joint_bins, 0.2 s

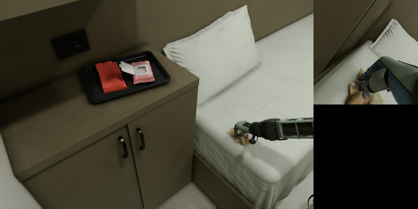R joints 142 70 55 113 27 -6 -105, 274 -698 537, 15 -15 -98, 69 -69 21, 0, tips 12 33 105, 20 39 105, 5 41 107, -9 36 47, -18 35 43. Camera 506 140 1481, 15 -73 -67, -99 -15 -5

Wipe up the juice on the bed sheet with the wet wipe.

123 128 127 124 129 128 130 0 128 128 128 128 128 128 128 128 128 128 128 128 128 128 128
